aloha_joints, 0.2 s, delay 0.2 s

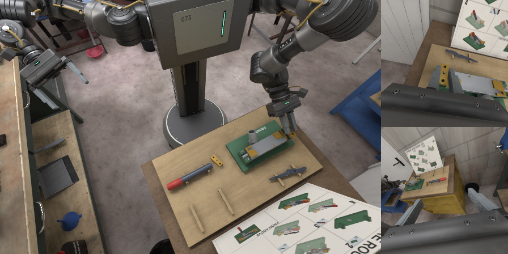R joints 91 138 -65 137 -43 37 -75, 254 -487 301, 76 42 -50, 36 -91 -21, 110. L joints 115 -4 -147 136 -78 -52 64, 530 208 104, 79 11 -60, 14 -99 0, 19. Torso joints 700. Camera 719 -231 752, -45 12 -89, 32 95 -4
[2.012, -0.064, -2.561, 2.372, -1.355, -0.907, 1.120, 0.17, 1.586, 2.409, -1.129, 2.385, -0.752, 0.652, -1.312, 1.00, 0.700]

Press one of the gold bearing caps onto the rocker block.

[2.003, -0.068, -2.557, 2.369, -1.371, -0.903, 1.138, 0.00, 1.586, 2.409, -1.127, 2.384, -0.752, 0.654, -1.311, 1.00, 0.699]
